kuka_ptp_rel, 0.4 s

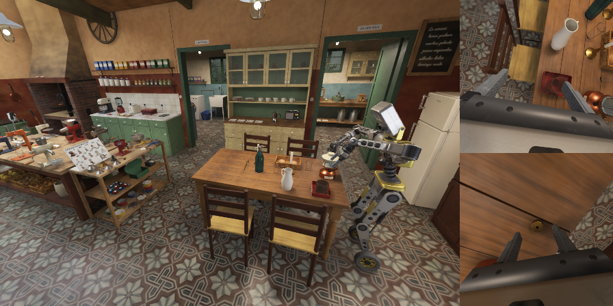R joints 83 70 -119 99 -99 55 -97, 372 -387 52, 0 0 -100, -77 -64 0, 62. L joints -14 119 25 118 97 -59 44, 456 319 398, 53 0 -85, -1 -100 0, 110. Torso joints 459. Base. Camera 681 1789 1084, 35 -84 -41, -93 -37 -3

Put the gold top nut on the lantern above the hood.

R: PTP_REL {A1 -3.10, A2 -2.00, A3 -0.41, A4 -2.82, A5 -0.43, A6 -3.31, A7 0.02}
R: GRIP(44.3)
